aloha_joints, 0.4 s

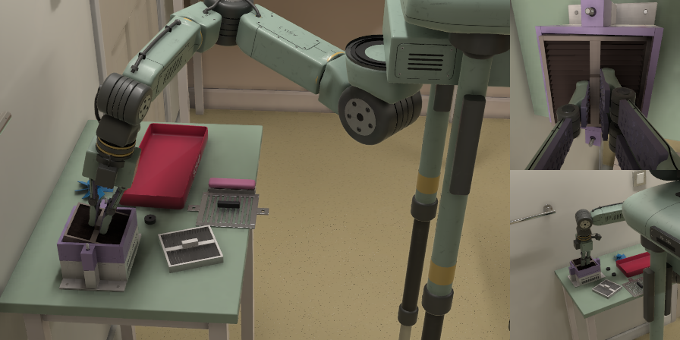R joints 40 102 -87 116 88 -84 -14, 705 142 833, 26 0 -96, -96 -1 -26, 9. Torso joints 581. Base. Camera 328 1284 1690, 8 -84 -54, -100 -9 0
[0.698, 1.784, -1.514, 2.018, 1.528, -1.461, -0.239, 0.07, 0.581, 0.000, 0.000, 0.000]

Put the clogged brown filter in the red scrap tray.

[0.738, 1.813, -1.525, 2.152, 1.366, -1.410, -0.115, 0.00, 0.581, 0.000, 0.000, 0.000]
